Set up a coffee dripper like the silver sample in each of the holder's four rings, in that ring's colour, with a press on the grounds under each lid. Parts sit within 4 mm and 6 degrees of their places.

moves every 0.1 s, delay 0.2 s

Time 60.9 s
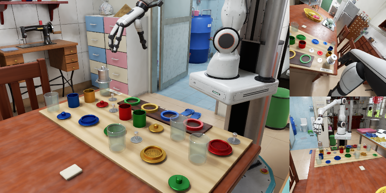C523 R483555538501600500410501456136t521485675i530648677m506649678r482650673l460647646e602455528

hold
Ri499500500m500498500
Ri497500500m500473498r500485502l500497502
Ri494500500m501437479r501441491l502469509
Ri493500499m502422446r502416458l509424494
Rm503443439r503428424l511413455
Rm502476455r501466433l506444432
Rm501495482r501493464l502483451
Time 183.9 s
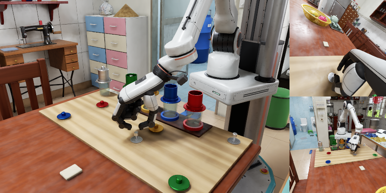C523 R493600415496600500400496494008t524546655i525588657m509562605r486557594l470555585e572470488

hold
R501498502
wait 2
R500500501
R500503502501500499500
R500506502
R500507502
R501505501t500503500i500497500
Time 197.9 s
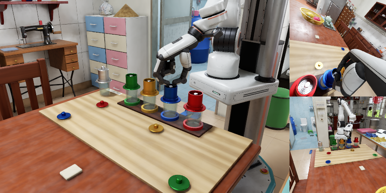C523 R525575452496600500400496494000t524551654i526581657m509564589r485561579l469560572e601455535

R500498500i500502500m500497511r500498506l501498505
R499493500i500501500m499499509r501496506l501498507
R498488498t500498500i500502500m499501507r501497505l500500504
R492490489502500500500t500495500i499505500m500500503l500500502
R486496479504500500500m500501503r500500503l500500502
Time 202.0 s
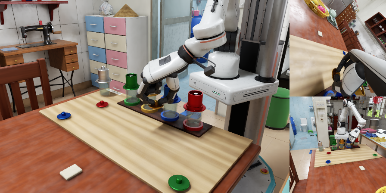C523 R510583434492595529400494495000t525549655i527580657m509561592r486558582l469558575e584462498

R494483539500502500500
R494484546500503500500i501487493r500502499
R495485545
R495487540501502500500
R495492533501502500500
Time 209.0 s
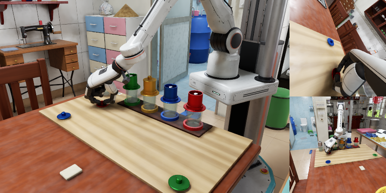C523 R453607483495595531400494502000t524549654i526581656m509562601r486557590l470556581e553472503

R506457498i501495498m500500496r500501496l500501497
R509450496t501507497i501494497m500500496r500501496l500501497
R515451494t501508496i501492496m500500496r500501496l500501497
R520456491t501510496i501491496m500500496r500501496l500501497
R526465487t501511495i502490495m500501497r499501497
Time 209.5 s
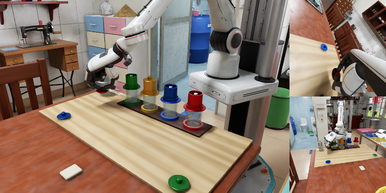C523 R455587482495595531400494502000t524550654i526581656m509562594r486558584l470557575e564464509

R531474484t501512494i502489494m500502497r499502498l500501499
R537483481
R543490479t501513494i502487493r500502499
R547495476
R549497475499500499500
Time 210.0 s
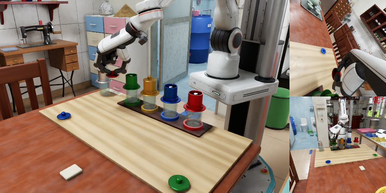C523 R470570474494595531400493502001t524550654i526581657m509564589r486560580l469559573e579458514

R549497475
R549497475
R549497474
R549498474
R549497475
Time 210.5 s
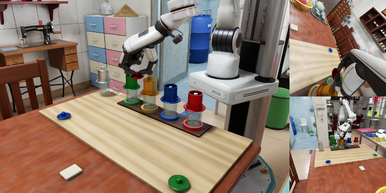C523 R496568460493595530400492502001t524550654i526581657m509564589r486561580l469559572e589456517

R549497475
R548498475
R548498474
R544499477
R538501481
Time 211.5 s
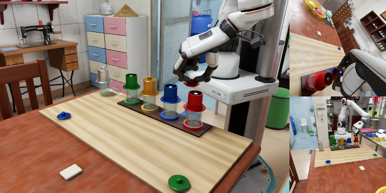C523 R541567435493595530400492502001t524550654i526581657m509564589r486561580l469559572e595457510

R501504500t501512495i502489495
R500503501t501508497i501493497l500501499
Rt501506498i501494498
Ri501494497
hold
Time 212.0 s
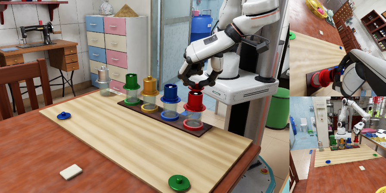C523 R544570434494595530400493502001t524550655i526581657m509564589r486561580l469559572e595457508

hold
hold
hold
R499500501
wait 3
R500501501
R500504500t501505498i501496498
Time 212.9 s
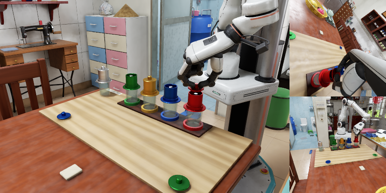C523 R544570434494595530400493502001t524550655i526581657m509564589r486561579l468560572e595457507

R500506500t500502499i500498499
R500506501t500499500i500501500
R500505501t500498500
R500503501t500498500i500502500
Rt500497500i500503500
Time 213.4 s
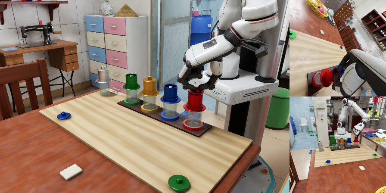C523 R544573433494595530400493502002t524549655i526582657m509564589r486561579l468560572e595458506

Rt500495500i499506500m500499503r500499502l500499502
Rt500497500m500499508r500498506l500499504
Rt500499500m500499508r500498505l501497508
R500498501m500500509r500498509l501498505
R500491501m500499508r500500506l501498507
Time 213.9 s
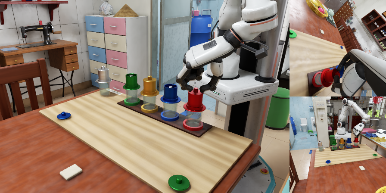C523 R544573433494595530400493502009t524544655i525587657m509563594r486559583l468559575e595458506

R499484499t500499500i500501499m500499507r500500505l501498504
R497484492m500500503r500500503l501498504
R494489483m500501502r500500503l501500502
R490500470500498500500r500499502l501500502
R486510459500497500500r500499502
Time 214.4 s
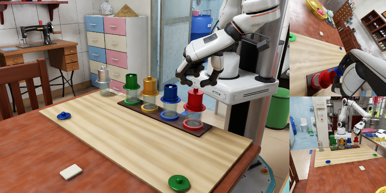C523 R543568431494595530400493502010t524544655i525589656m509562604r486558591l470555583e595458507

R485518454500496500500
R485521453499495500500
R485522454499495501500
R485523453498495501500
R485523453498495500500
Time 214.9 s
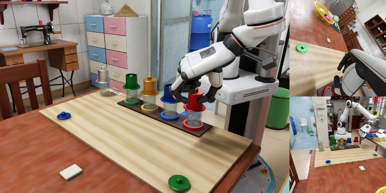C523 R535575407493595531400494496011t524544655i525589656m509562605r486557594l470555585e591466487

R485522454498495500500
R485523453498495501500
R486523454498495501500
R487522458498495501500
R488520465498496501500
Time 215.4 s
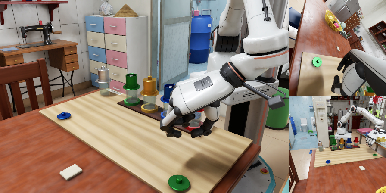C523 R527589381491595531401494488011t524544655i525589656m509562605r486557594l470555585e585483466

R491517473
R494515480498498500500
R497512487
R498509492498499501500
R499506496
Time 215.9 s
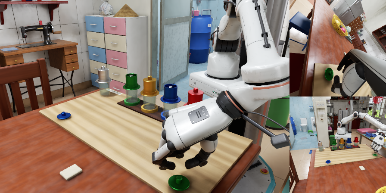C523 R521599365489595530402494483011t524544655i525589656m509562605r486557594l470555585e582502453

R500504499
R500501501
hold
R500499501
hold
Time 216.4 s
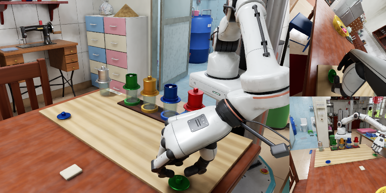C523 R521603364488595529402493482011t524544655i525589656m509562605r486557594l470555585e581505451

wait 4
R501498501
hold
hold
hold
R501503502
R501507502501500499500t500503500i500497500
R501511502t500505500i500495500
R500511501t500505500
R500507501i500495500
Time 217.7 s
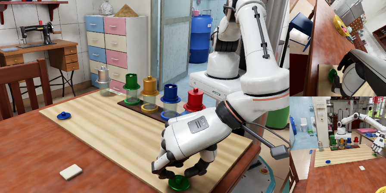C523 R521604364489595529402494482010t524544655i525589656m509562605r486557594l470555585e581506451

R500502501t500502500i500495500
Rt500502500i500495500
Rt500498500i500499500
Rt501503498i501496498m500500499r500500499l500500499
Rt502508496i502492495m500500495r500500496l500500496
Rt502512495i502489494l501500496
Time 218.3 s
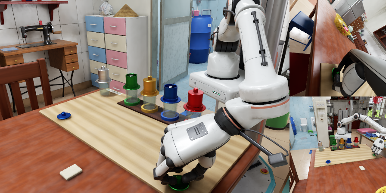C523 R521608364489595529402494482002t524549655i525582657m509562605r486557594l470555585e581508450

R501499501m500500495r500500496l501501496
R501497501i502489495m500500496r500500496l501501496
R501493501t501508497i501492497m500500496r500500496
R500488502t501504498i501495498m500500496r500501496l501501497
R498480507m500500496r499501496l500501497
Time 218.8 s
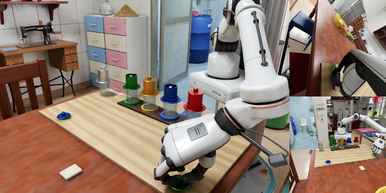C523 R521607364489595529402494482000t524550654i526581656m509562598r486557588l470556579e581508450

R496474515m500500496r499501496l500501497
R493471526500501500500t501506498m500500496r499501496l500501497
R490473536t500506498m500501496l500501497
R487477544500501500500t500507497i501494497r500502498l500501498
R487481548500501500500t500508497i501493497m500501498l500501499
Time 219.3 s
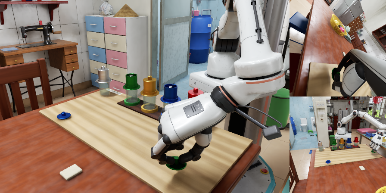C523 R519596372489595529402494483001t525550654i526581656m509562591r486558582l470558574e581497455

R486483551501502500500t501509496i501491496r500502499
R486484551501502500500t502511495i502490495r499502499
R485485550t502512495i502489495
R485485551501502500500
R486485551t501513494i502488494
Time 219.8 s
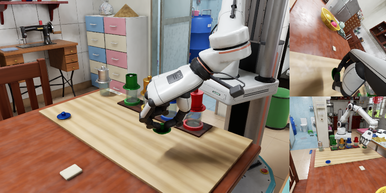C523 R511586398490595528401494485001t524550654i526581656m509564589r486560580l469559572e580477474

R486485550
R486485551501502501500
R486485551
R486485550501502500500
R485485550
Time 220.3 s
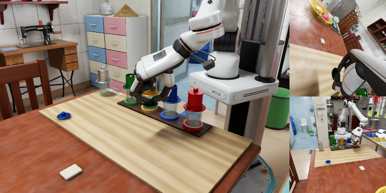C523 R504579426490595529401493487001t524550654i526581656m509564589r485561580l469559572e581464494

R485485551501502500500
R486485550
R486485551
R485485551500502501500
R486486550
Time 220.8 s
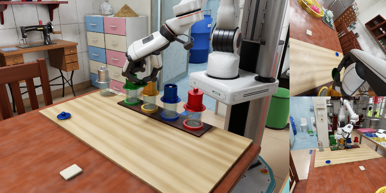C523 R496571453491595529401494489001t524550654i526581656m509564589r485561580l469559572e587457513

R486487548
R488491543501501501500
R490496538
R492501529501501500500
R494506521501501500500
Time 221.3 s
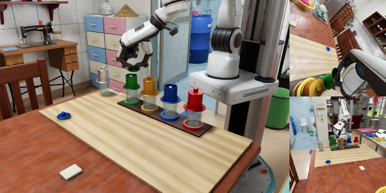C523 R489565478491596528401493491001t524550654i526581656m509564589r485561580l469559572e596455527

R496508513
R498509507
R499507503t502511495i502490495r500501499
R500504501t501507497i501493497m500501500l500501499
R500502500t501506498i501495498
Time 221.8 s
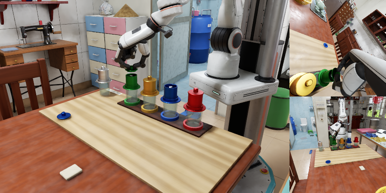C523 R486569487492595529400494492001t524550654i526581656m509564589r485561580l469559572e597455528

R500501500
hold
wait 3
R500500501
R500501501
hold
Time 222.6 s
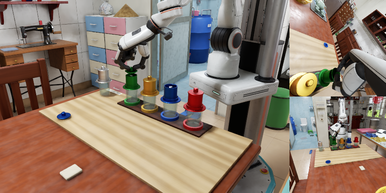C523 R486570487492595529401494492001t524550655i526581657m509565589r486561579l468560572e596455528

hold
hold
R501501500500500499500
R501504500501500498500t501504498i501496498
R500506500t500501499i500498499
R500507500t500499500i500501500
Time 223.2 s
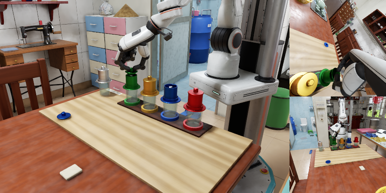C523 R486571487493595529400495492001t524550655i526581657m509565589r486561579l468560572e596455527

R500506500t500499500
Rt500498500i500502500
R500501501t500498500i500502500
Rt500495500i499506500m500499503r500499502l500499502
Rt500497500m500499508l501497504
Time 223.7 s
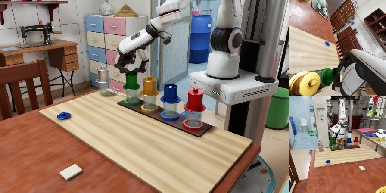C523 R486574487493595530400496492005t524548655i526583657m509565589r486561579l468560572e593455526

Rm500499508r500497508l501497508
R501498500m499500509r500498505l502497509
R501491500t500501500m499499508r500498509
R499484500t500499500m500500503r500499507l501498504
R492484497m500500503r500499506l500500503
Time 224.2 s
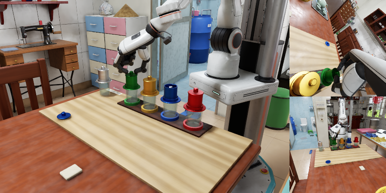C523 R486573487493595530400496492010t524545655i525589657m509563599r486558586l469556581e593455526

R482489493t500499500m500500503
R470499487m500500503
R461510482m500500502r500500501l501500501
R455518479500500501500m500500501
R454521479l501500500
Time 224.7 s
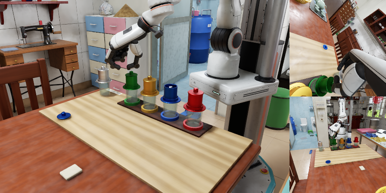C523 R477569482494595530400496492011t524544655i525589657m509562604r486557593l469556584e590455523

R454523480499500502500
R455522480m500500501
R454523479
R455523479499499503500
R455523480
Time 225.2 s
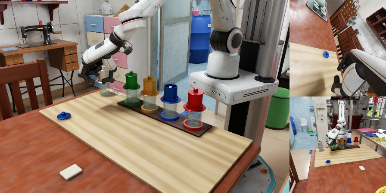C523 R451581471495595530400497493010t524544655i525589657m509562605r486557594l470556585e565464508

R455522480
R459521482
R466519484
R474517488
R481515491
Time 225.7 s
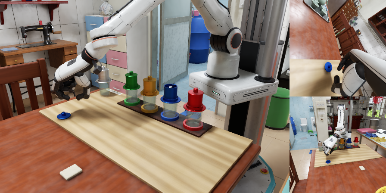C523 R428594460494595530400496493010t524544655i525589657m509562605r486557594l470556585e544481496

R487512494499500503500
R492509496
R496506499
R499504500
R500502500
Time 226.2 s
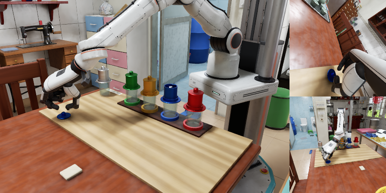C523 R419601456492595530400494493010t524544655i525589657m509562605r486557594l470556585e536492492

hold
hold
R501499501
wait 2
R500503501
R501508501500500499500t500503500i500496499
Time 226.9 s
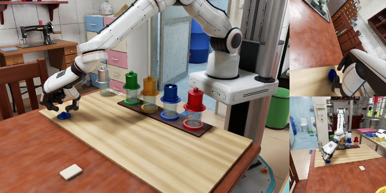C523 R419603456491595529401493492010t524544655i525589657m509562605r486557594l470556585e536493492

R501511501t500505500i500494499
R500511501
R500508501t500503500i500495500
R501503501t500502500i500495500
Rt500497500
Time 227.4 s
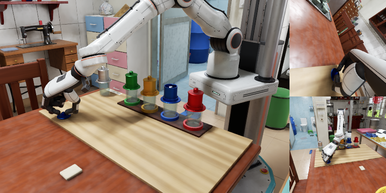C523 R419607456492595530400494492004t524548655i525584656m509562605r486557594l470556585e535495491

Rt500500499i500498499
R501502501t501505497i501495497m500500497r500500497l500500497
Rt502511496i502491495m500499495r500500496l501500496
Rt502512496i502490495r500500496
R501499500t502512496i502490496m500500495r500500496l501501496
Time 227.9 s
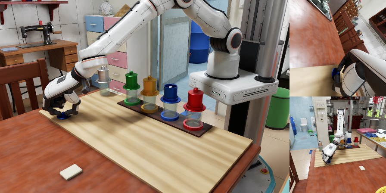C523 R419608456492595529400494493002t524548654i526581656m509562605r486557593l470556584e534495491

R501498500i502489495m500500495r500500496
R501494501r500501496l501501497
R502489501t501508496i501492496m500500496r500501496l500501497
R507481501t500505498i500495498m500500496r500501496l500501497
R515475500m500500496r500501496l500501497
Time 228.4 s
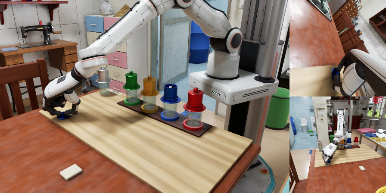C523 R419607456492595529400494492000t525550654i526580656m509561597r486557587l470557578e535495491

R527472499m500500496r500501496l500501497
R537474499t501506497i501494497m500501497r499501497l500501497
R545477499t501507497i501493497r499502498l500501498
R549481499t502509496i502492496m500502498
R551483499t502510496i502490495r500502499
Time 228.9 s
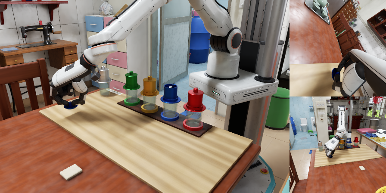C523 R430595456491595529401493492000t524550654i526581656m509562591r486559581l469559573e544483494

R553484499t502511495i502489494
R553484499
R552485499t501513495i502488494
R551485499
R552484499
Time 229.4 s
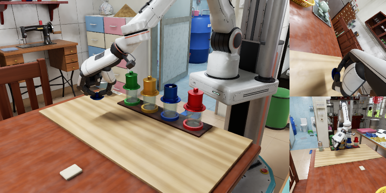C523 R457585454490595529401492492001t525550654i526580656m509564589r486561580l469559572e563468499

R552484499
R551485499
R551485499
R552484499500500498500
R551485499
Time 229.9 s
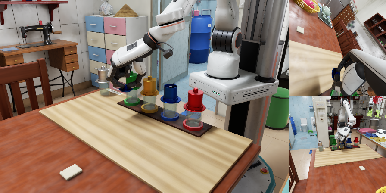C523 R485577453490595529401492492001t524550655i526581657m509564589r486561580l469559572e580459508

R549486499
R545488499
R538491499
R531495499
R525498500
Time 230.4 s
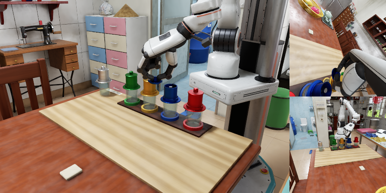C523 R512569452490595529401492492001t524550655i526581657m509564589r486561580l469559572e593455520

R517502500
R510504500
R505505500t501511495i502489495
R502504500t501507497i502492497r499501499
Rt500506497i501494497
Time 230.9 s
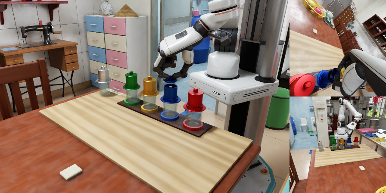C523 R524568451491595529401493492001t524550655i526581657m509564589r486561580l469559572e596455523

R500501501
hold
Rt501506497
hold
hold
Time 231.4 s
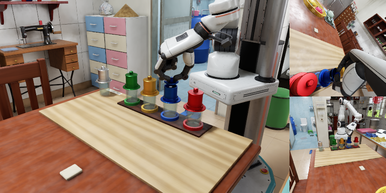C523 R525570451492595529401494492001t524550655i526580657m509564589r485561579l469559572e596455522

R499501501
R499504501t501505498i501496498
R500506501t500502499i500498499
R500507501t500499500i500501500
R500506501t500498500
